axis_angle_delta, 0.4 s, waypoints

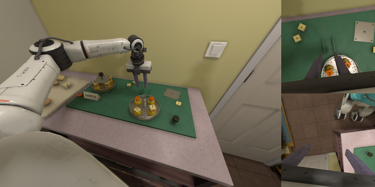R 400 -300 263, 0 0 -100, 0 100 0, 128. L 578 303 89, 22 -1 -98, 26 -96 7, 42. Base. Head 32 39. Camera 143 45 432, 66 41 -63, 52 -85 0

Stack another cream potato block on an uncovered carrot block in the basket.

left position: 8.6 10.7 -1.9; rotation: 0.10 -0.39 -0.91 26.6
base: 0.0 0.0 0.0
